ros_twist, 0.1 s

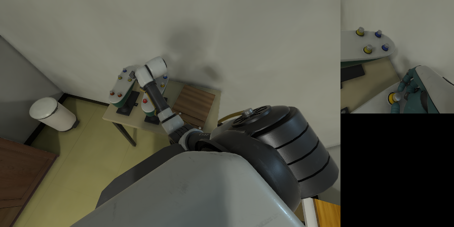R 546 -238 189, 0 0 -100, 97 -23 0, 12, tips 17 28 106, 17 66 107, 6 43 71, -10 41 62, -22 39 55. Base. Head -33 61. Camera 47 -38 785, 40 -26 -88, -54 -84 0

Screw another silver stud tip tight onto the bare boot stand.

twist: {linear: {x: -0.002, y: -0.002, z: 0.097}, angular: {x: 0.00, y: 0.00, z: 0.00}}
gripper: {position: 0.012}
thumb: {thumb_x: 0.000, thumb_y: 0.000, thumb_z: 0.000}
index: {index_x: 0.000, index_y: 0.000, index_z: 0.000}
middle: {middle_x: 0.000, middle_y: 0.000, middle_z: 0.000}
ring: {ring_x: 0.000, ring_y: 0.000, ring_z: 0.000}
little: {little_x: 0.000, little_y: 0.000, little_z: 0.000}
cmd_vel: {linear: {x: 0.000, y: 0.000}, angular: {z: 0.00}}
head: {pan: 0.00, tilt: 0.00}
